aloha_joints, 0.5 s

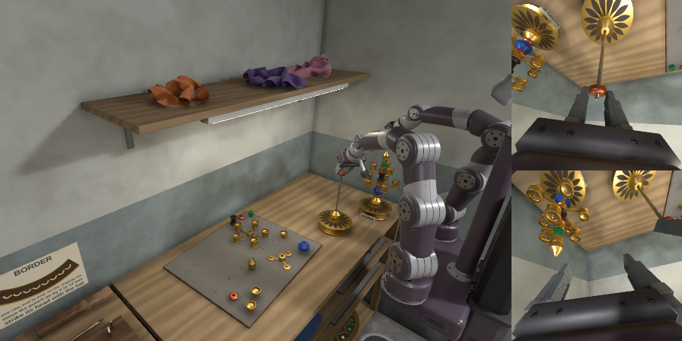R joints 15 -19 -6 120 1 47 -1, 372 -271 378, 59 -15 -79, 25 97 0, 94. L joints -38 8 5 99 0 30 -1, 448 -111 292, 48 -37 -79, 61 79 0, 31. Torso joints 593. Base. Camera -61 1011 843, 60 -67 -43, -74 -67 2
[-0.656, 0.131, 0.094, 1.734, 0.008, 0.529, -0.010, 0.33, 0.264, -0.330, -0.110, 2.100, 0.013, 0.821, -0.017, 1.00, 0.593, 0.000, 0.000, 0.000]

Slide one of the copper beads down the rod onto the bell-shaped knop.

[-0.653, 0.132, 0.128, 1.774, 0.013, 0.455, -0.018, 0.22, 0.263, -0.329, -0.110, 2.100, 0.013, 0.821, -0.017, 1.00, 0.593, 0.000, 0.000, 0.000]
